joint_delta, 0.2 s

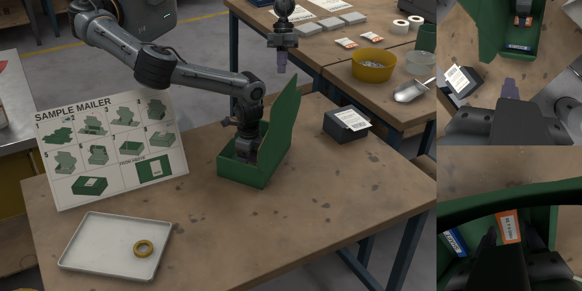R joints 87 21 -113 79 -66 1 144, 530 -138 31, 0 0 -100, 9 -100 0, 59. L joints 95 52 -92 114 -64 4 66, 497 149 231, 21 -40 -89, -98 -9 -19, 0. Torso joints 420. Base. Camera 1081 -1152 1002, -43 66 -61, 85 53 -2

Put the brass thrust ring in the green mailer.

R538517527539455515517500 B500500500
